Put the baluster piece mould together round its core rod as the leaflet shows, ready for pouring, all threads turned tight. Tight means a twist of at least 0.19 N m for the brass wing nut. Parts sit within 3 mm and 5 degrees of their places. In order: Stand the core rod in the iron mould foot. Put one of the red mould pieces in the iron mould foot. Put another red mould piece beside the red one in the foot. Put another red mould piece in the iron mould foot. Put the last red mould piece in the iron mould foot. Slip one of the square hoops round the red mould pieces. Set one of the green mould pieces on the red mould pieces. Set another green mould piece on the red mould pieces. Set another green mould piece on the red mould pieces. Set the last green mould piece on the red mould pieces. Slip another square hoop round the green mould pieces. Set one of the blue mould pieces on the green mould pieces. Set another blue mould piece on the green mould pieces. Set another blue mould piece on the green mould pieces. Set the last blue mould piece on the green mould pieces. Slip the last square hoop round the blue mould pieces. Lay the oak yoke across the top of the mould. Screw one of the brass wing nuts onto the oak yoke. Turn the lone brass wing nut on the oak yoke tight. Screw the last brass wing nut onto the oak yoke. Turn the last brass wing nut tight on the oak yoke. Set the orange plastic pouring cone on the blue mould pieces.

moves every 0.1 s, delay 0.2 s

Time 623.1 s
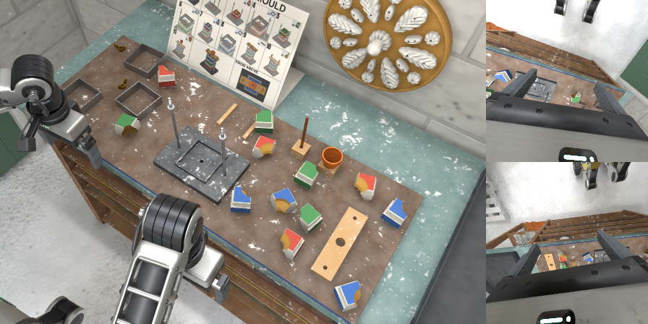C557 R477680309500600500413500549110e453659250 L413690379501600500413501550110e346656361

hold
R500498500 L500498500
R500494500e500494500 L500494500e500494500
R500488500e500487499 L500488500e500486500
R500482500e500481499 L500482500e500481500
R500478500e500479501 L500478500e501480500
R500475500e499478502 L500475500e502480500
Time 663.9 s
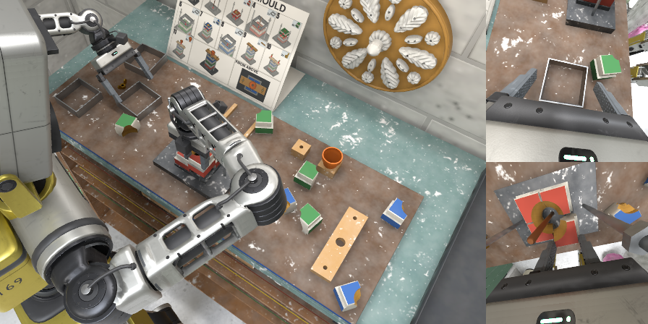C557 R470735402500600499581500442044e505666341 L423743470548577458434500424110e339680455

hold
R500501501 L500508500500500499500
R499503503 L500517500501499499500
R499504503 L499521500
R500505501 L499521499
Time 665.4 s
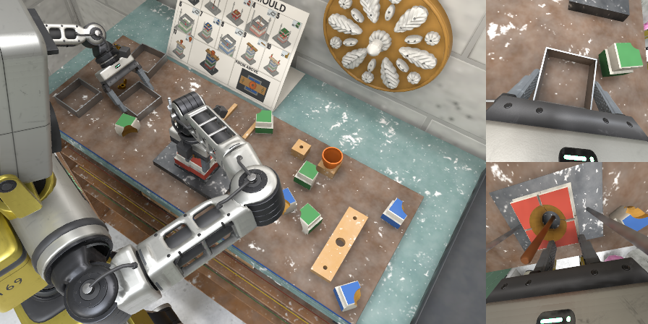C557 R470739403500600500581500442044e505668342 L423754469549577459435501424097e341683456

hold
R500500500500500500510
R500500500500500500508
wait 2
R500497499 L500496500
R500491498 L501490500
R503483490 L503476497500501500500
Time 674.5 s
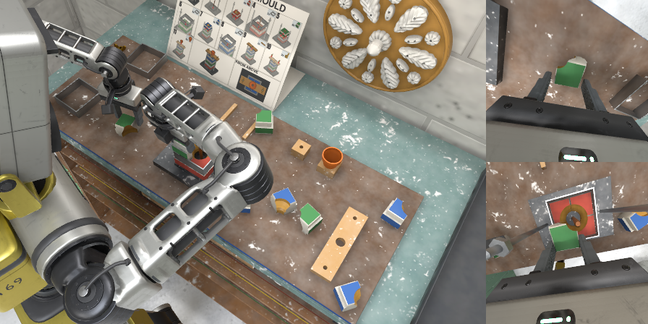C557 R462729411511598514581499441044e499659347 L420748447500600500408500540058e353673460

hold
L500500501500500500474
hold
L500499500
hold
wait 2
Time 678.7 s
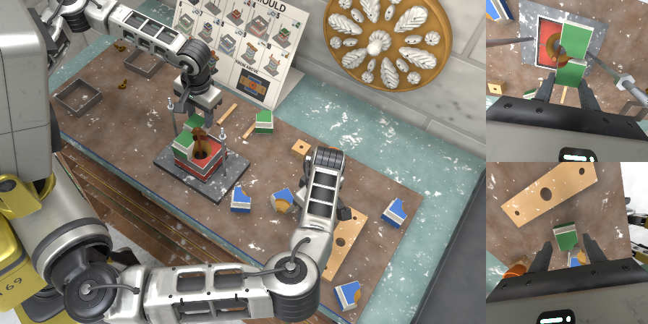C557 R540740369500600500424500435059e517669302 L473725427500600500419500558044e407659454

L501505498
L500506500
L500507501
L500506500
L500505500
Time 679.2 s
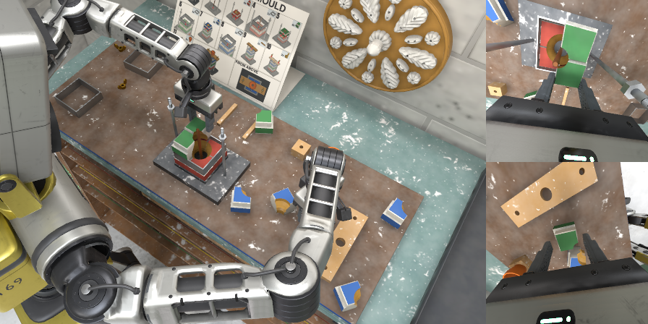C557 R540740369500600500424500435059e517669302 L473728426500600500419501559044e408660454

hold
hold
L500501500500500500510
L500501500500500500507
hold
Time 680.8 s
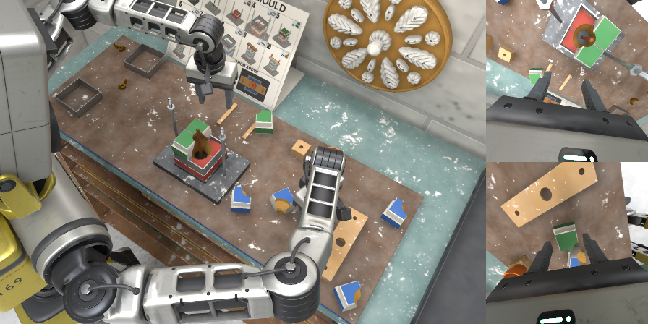C557 R540740368500600500424500435059e517669302 L485712431506600499402506519059e411654450

L526518512494447494500
L526520512492447494500
L526521512491447493500e512510495
L529522513490448493500e515512492
L532523514489451494500e520517488
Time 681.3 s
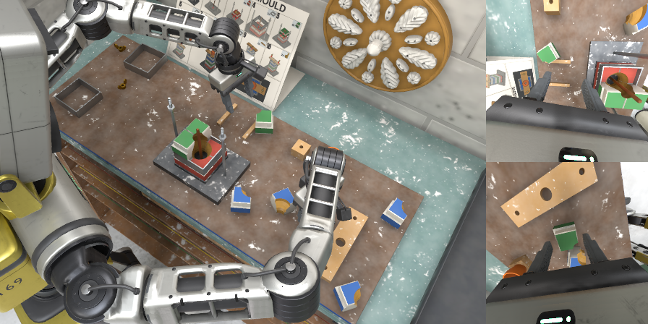C557 R540740369500600500424500435059e517669302 L500721438518598498434510425059e418658447

L532528515492466496500
L531531515496483498500
L522527509498493499500
L510519503
L502509501
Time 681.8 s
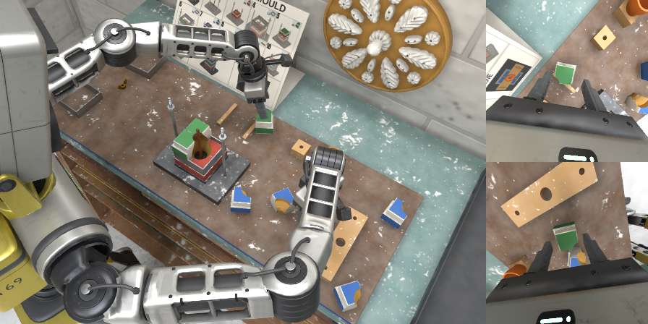C557 R540740369500600500424500435059e517669302 L516735446525597498493500400059e430670438

L500503501
hold
hold
L500507500500500499500
L500513500
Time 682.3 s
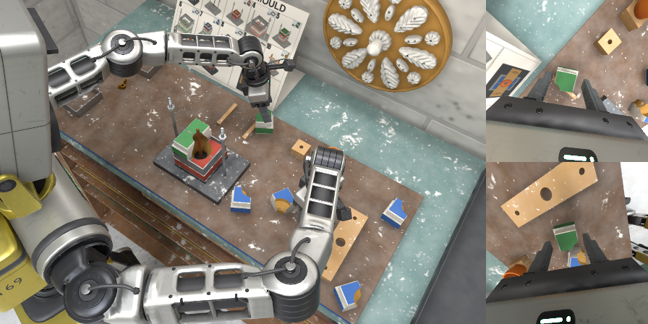C557 R540740369500600500424500435059e517669302 L518739446526597498493500400059e433675435

L500517500
L501516500
L500512500
L500508500
L500504500
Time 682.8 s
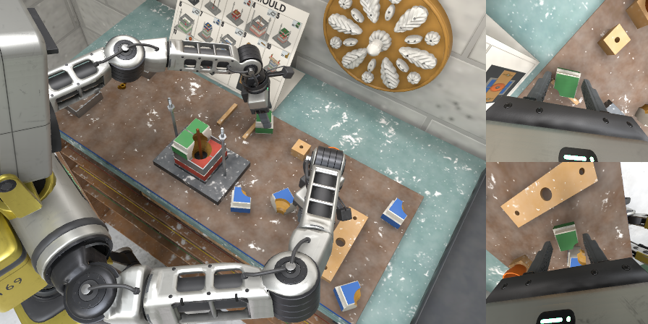C557 R540740369500600500424500435059e517669302 L518746446527596498493500400059e434678434

hold
hold
L500500500500500500473
hold
L500500500
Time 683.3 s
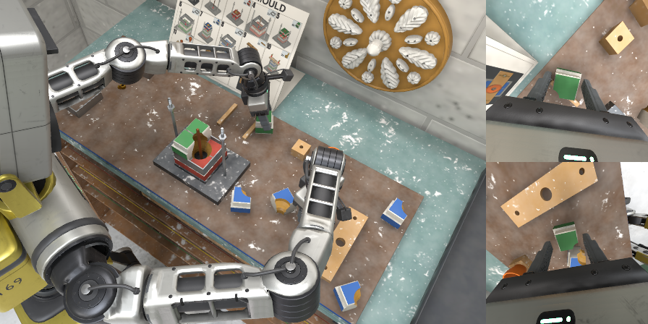C557 R540740369500600500424500435059e517669302 L518748446527596498493500400059e434680434

hold
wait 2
L499493500
L498484498
L494467494500502500500
L488454488500504500500
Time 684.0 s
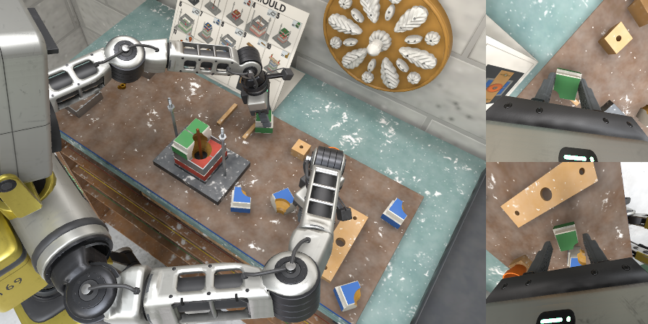C557 R540740369500600500424500435059e517669302 L517746446527596498493500400044e433679434

L480447481500506501500
L475447475500508501500
L473448472500510501500
L472448471500511501500
L472448472500512501500e477467504
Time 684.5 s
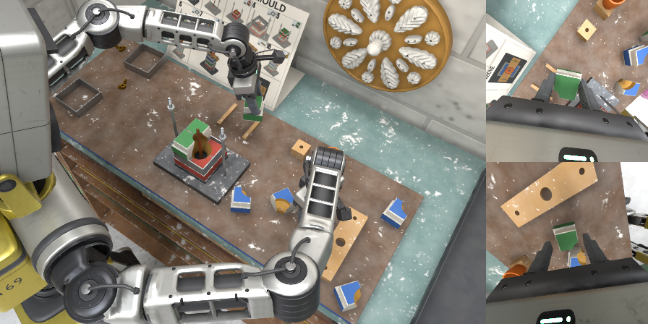C557 R540740369500600500424500435059e517669302 L508720437526596496482501402044e424661443

L472448471499513501500
L472448471499513501500
L471452470499513501500
L468469467499513500500
L466492466500514500500
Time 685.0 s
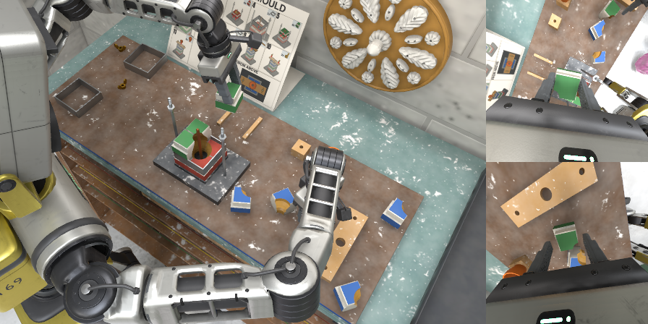C557 R540740369500600500424500435059e517669302 L492692421524597490460501408044e411645446

L473524473500511500500e487503508
L482549481499506500500
L487561486499504501500
L489560489499503500500
L492551492499502500500
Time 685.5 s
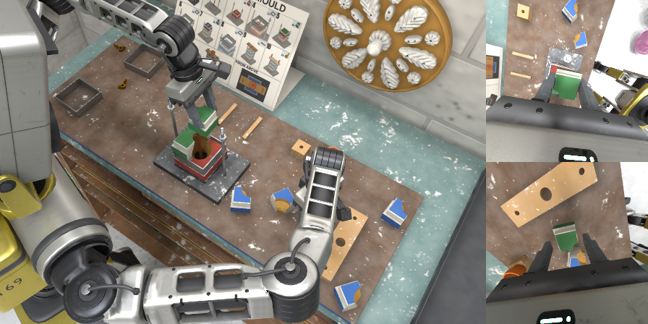C557 R540740369500600500424500435059e517669302 L478701407522597486444501417044e403643449

L496539496500501500500e506513503
L499526498e505507501
L499514499e503504500
L499506500
hold
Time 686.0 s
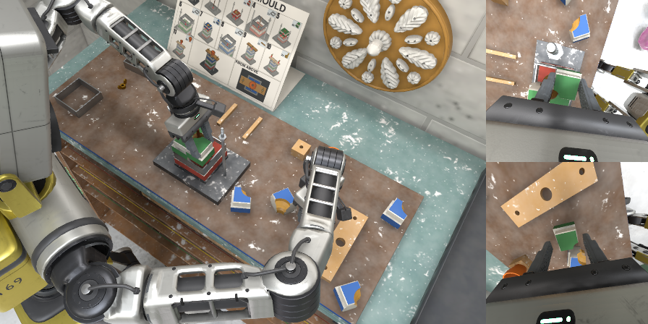C557 R540740369500600500424500435059e517669302 L476724404522596485442500419044e406652452

hold
hold
R500507501501500499500 L500500503500501500500
R500514501 L500502505
R500514500 L500504503
R501509500 L501505501
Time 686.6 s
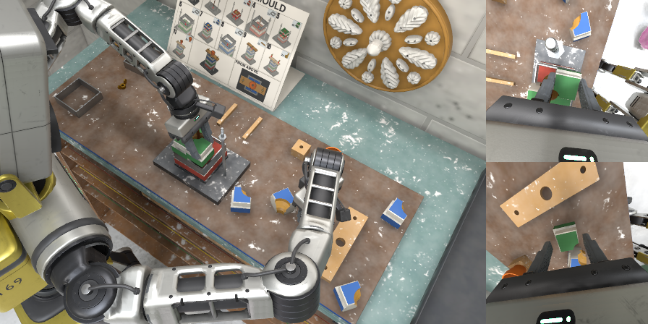C557 R540742369501600501424501435059e517669302 L475725405521596485441500419044e406653452

R500504500 L500506500
R500501500500500500474 L500507500
L500506499
R500500500 L500505499
hold
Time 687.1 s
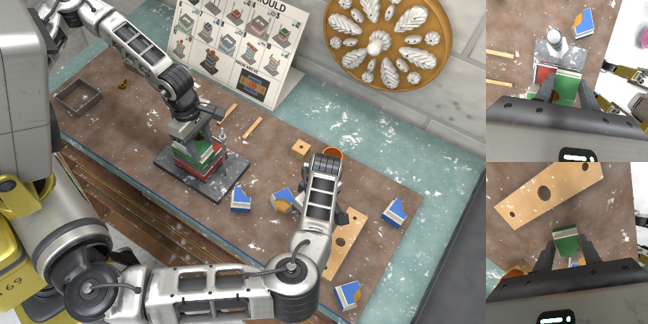C557 R540745369501600501424501435044e517671303 L475728405521596485441500419044e407655453

hold
hold
L500501500500500501500
hold
hold
L499502500500500500510
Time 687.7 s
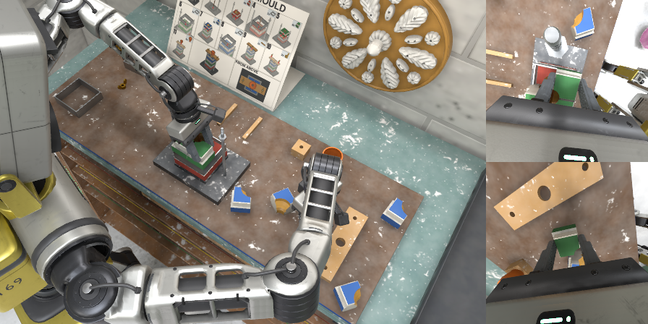C557 R540745369501600501424501435044e517671303 L476729405521596484441500419044e407655453

L499502500500500500508
hold
hold
R500499500 L501498500
R500493501 L500493501
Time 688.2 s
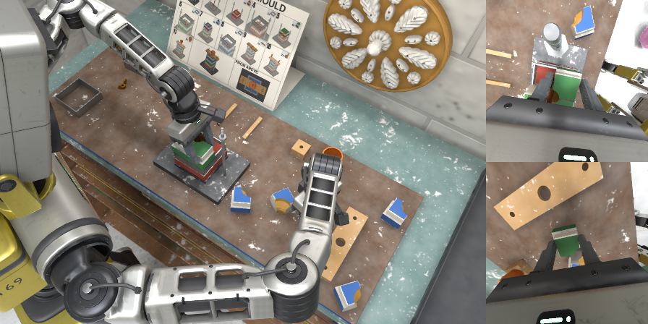C557 R540745369501600501424501435044e517671303 L475730405521597484441500419052e407656453

R500484503 L500486503500499500500
R499467509500499500500 L498472510500496501500
R499453519 L496461520499493502540
R497452534500499500500 L493462535498485504540
R495459547500498500500 L490473549498477507540e475489505
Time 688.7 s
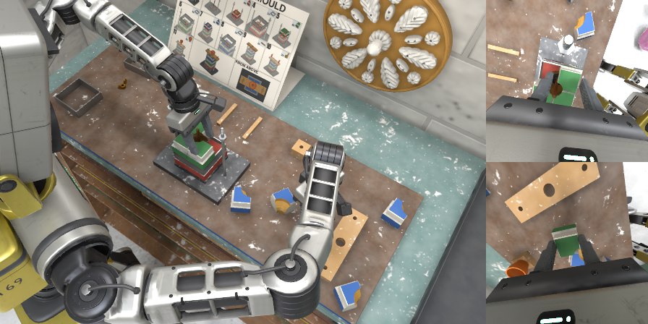C557 R540735372501600501425501434044e517668304 L475720408521597485445499417052e405653453

R491467555500496500500 L487489557498470508525
R485472557500496500500 L485502559498464509500
R477475555500495499500 L483511559498460509500
R469475551500494499500 L482515558499458509500
R460475542500494499500 L479517557500457509500e489503503
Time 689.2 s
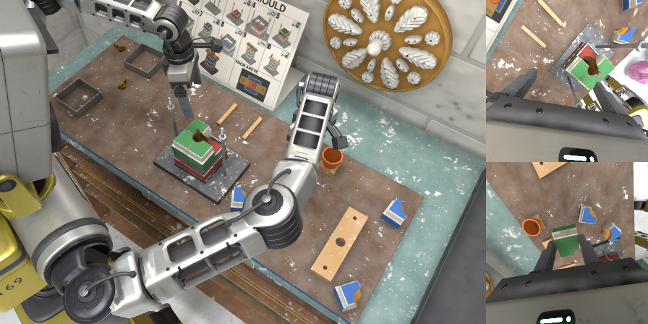C557 R535715399500600500429500430044e510661328 L469712437514599490496490401110e392650456

R452475534500494500500 L478518556501457508500
R446476522500495500500e482480513 L476517554502459507500
R442477511500495500500e490478502 L474518554503463506500e490513506
R440485501500495500500 L472517553503472504500e487517507
R441498495500496501500 L470517551502482503500
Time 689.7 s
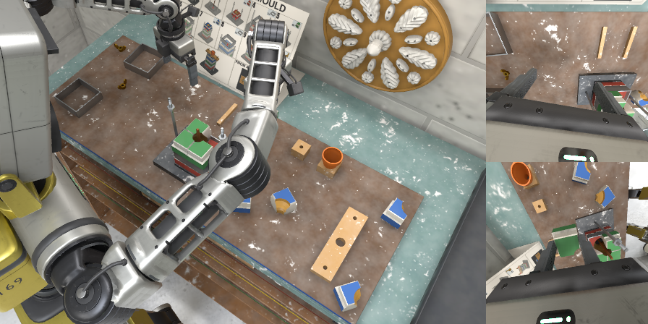C557 R510701418501600500437501422044e497654347 L457722468503600497571495429110e385653459

R452522492500498501500 L467516549501492502500
R466544491500499501500 L466515548
R480549493500499501500 L464516546501500500500e482519504
R490541496 L462518543e485519504
R496527499 L464524536e490517503
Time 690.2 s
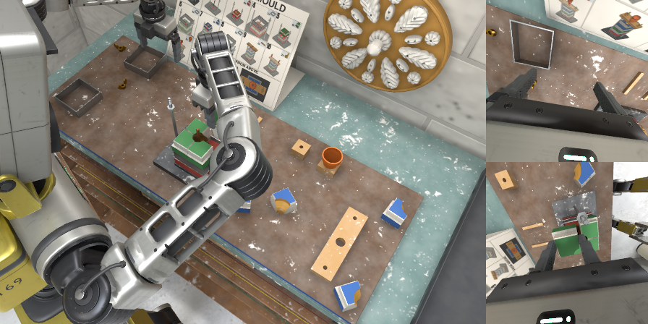C557 R484712415501600500441500419044e498652345 L439731496500600499585500448110e378661462

R499515499 L472528526e495514502
R500506499 L484525515
L493517506
L499508501
L500502500
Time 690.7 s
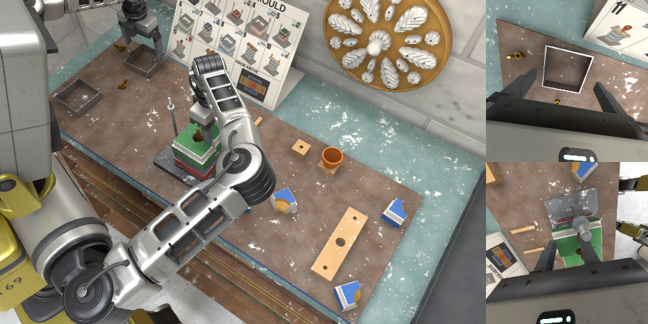C557 R482722415500600500442500419044e500657345 L424744511500600500585500448110e373670463

hold
hold
R498501500 L499508500
R496503500 L499516500
R497505500 L499521500500500499500
R499505500 L500521499
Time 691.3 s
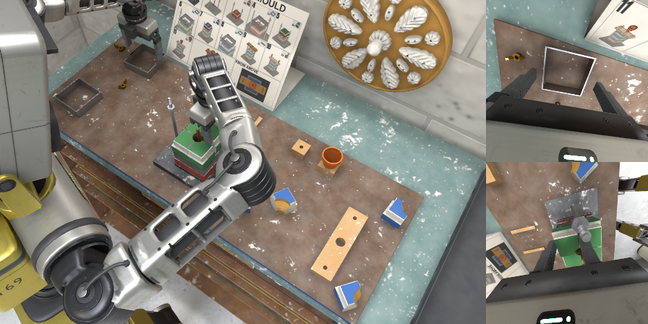C557 R482722415500600500442500419044e500657345 L424746511500600500585500448110e373672464

R500506500 L500516499
R500506500 L500510500
hold
R500501501 L500501500
L500500500500499500475
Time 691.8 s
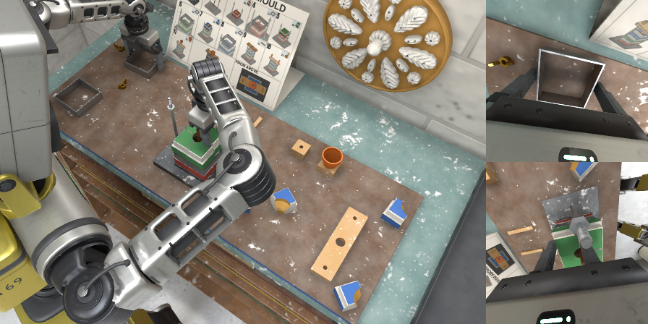C557 R481726415500600500442500419044e500659346 L423756511501600500585500448110e375676464

R500500500
hold
hold
hold
hold
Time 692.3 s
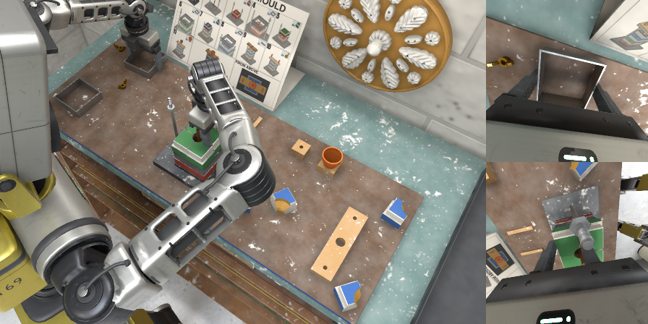C557 R481726415500600500442500419044e500659346 L423756511501600500586500448097e375676464

R500500500500500500510
R500500500500500500508
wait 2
R500497500 L500497499
R501490500 L501491498
R503475497500501500500 L504478492
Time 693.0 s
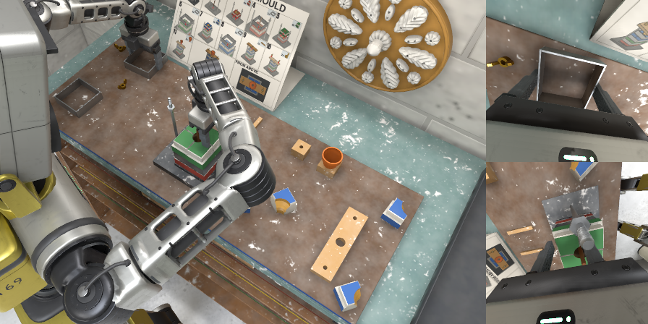C557 R481726415500600500442500419052e500659346 L423756511501600500586500448097e375676464

R506456493500502500500 L509463482
R511445487500504500507 L515456471500505500500
R517443480500506500500 L520458461500512501500
R526457470500509500500 L523461455500519501500e496480497
R535480460500514500500 L524462454500525500500e501480497
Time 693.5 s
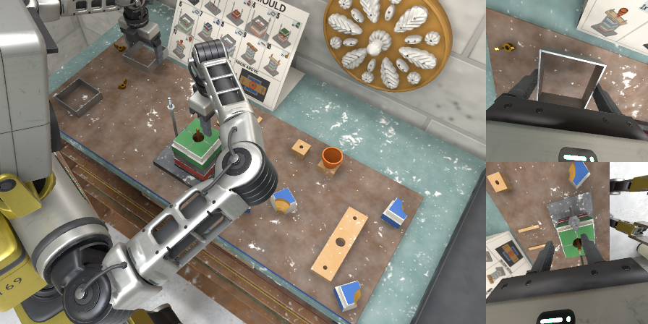C557 R484708412500600500439500421052e500651341 L427741503501600501584499446097e369669463

R541501453500518500500 L524462453500529501500
R542515452500519500500 L524462453500531501500
R541522453499519500500 L524461454500533501500
R540524454499519501500 L524461455500534501500
R540523454500519500500e508512455 L524461455501534501500
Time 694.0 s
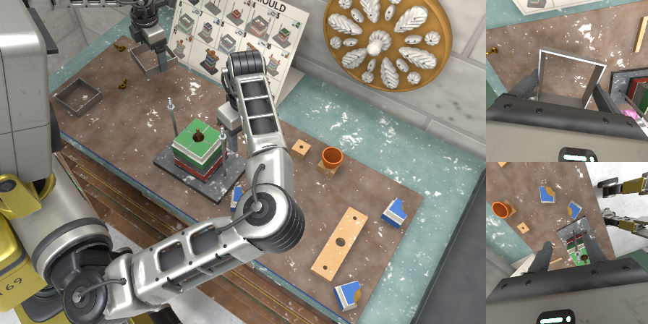C557 R505701387501600501418501443059e511648312 L441718475500600502544502410097e371657461

R541523453500517500500e505512456 L523461454501534501500e523478492
R541523453499513500500 L523463453500534502500e526477490
R541524454499508500500 L525466452500533502500e530479488
R541524454 L527474450500532501500e533483487
R540523453500501500500 L528486447500530501500e536487485
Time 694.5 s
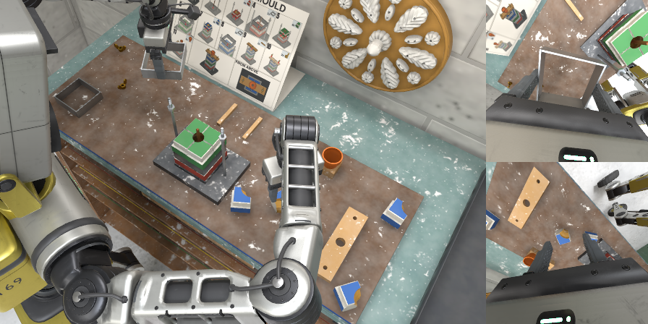C557 R525712363500600500405500470059e513654292 L453699452500600504486504401097e381648458

R540522453 L527501446500523501500e538492484
R541523454 L526516448500512501500
R538527458 L522533458500504500500
R532534463 L516549471
R523532474 L509552483
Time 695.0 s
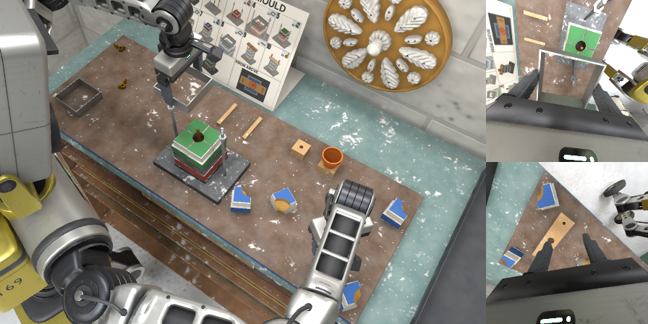C557 R548725337500600500404500473059e511664275 L467695423499600505442504418097e402642449

R512523487 L504546492
R504513496 L501533497
R501505499 L500520499e504507501
R500501500 L500510500e501501500
hold
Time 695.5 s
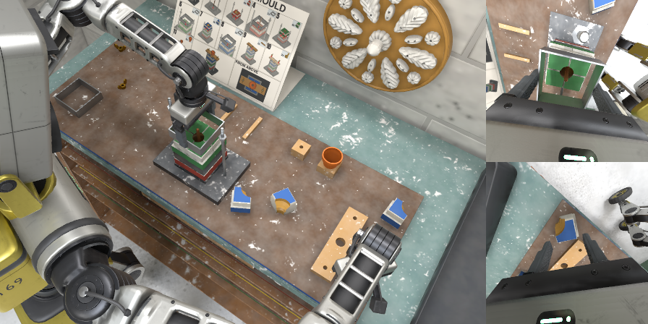C557 R558740325500600500404500473059e511670273 L472719414499600505442504419097e412651448

hold
hold
hold
R500507501 L500503500500501500500
R501513501501500500500 L500505500
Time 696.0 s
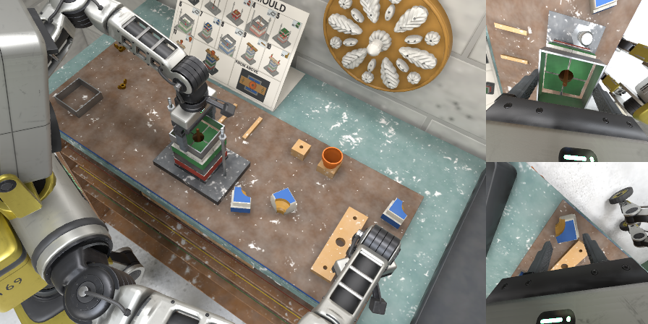C557 R558740325500600500404500473059e511670273 L472721414500600505442504419097e412651448

R501516501 L500504501
R500516500 L500502502499500500500
R500512500 L500503502498500500500
R500508500 L500504501497500500500
L500506500497500499500
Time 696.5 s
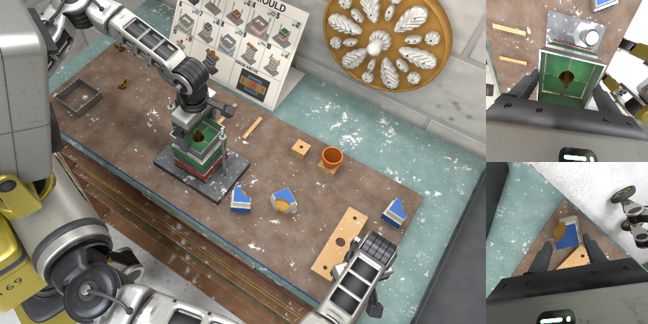C557 R558747325500600501404500473059e512672274 L472723414500600504441503419097e412652448

R500501500500500500474 L500507500497500499500
L500509500
L500509500
L500506500
hold
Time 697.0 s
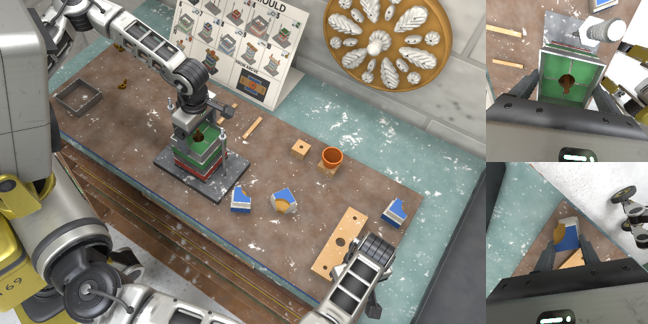C557 R559748325500600501404500473044e512673274 L472727414500600500441500419097e411655450

hold
L500500500500500500510
L500500500500500500508
hold
hold
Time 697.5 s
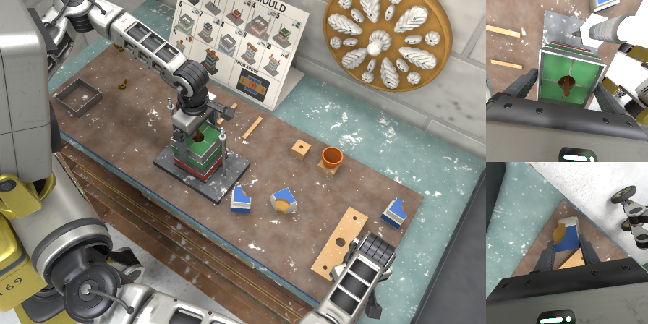C557 R559748325500600501404500473044e512673274 L472728414501600499441500419106e412656450

R500499500 L500499500
R499494501 L499493501
R497486503500498500500e499492499 L498484503
R491473511500491499500 L492469512
R483462520500483500500 L485457522500500500505
R474461530500472500500 L474458533
R468466538500462500500 L466466541
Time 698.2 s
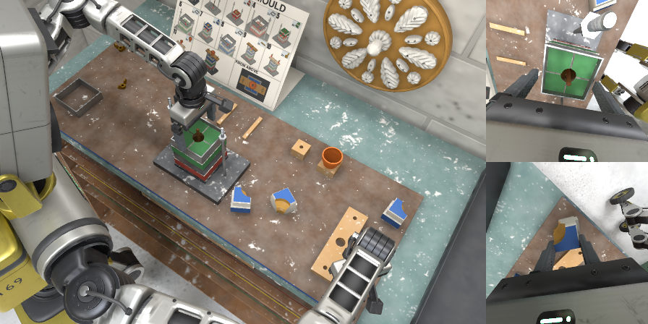C557 R557742328500600501406501467044e511670273 L471721417501600500441500419105e408653451

R465469541499455500500 L460481545e448499514
R465469540499451500500 L456496546500498501500e446506512
R466469539500448500500 L452509544500492501500
R466469539500447500500e502482526 L451518540500484501500
R467469538500447500500 L449522536500474501500
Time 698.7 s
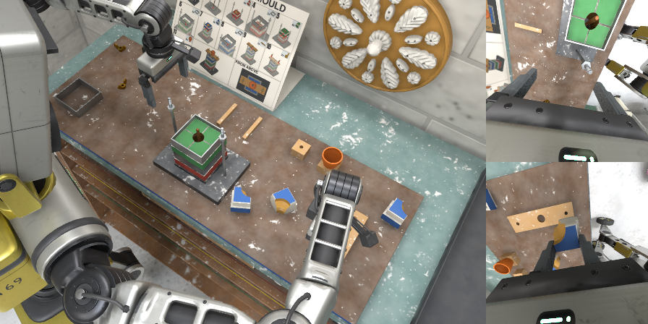C557 R540723348501600500453500412044e513663281 L452706439501600499442500419110e382651459

R468470537500446500500 L447523533500465501500
R469471536500446501500 L446524530501459501500
R470471536500447501500 L445524528501457501500
R469471536500447500500 L444524524500457500500
R468470536500446500500e493486537 L442524521500458500500
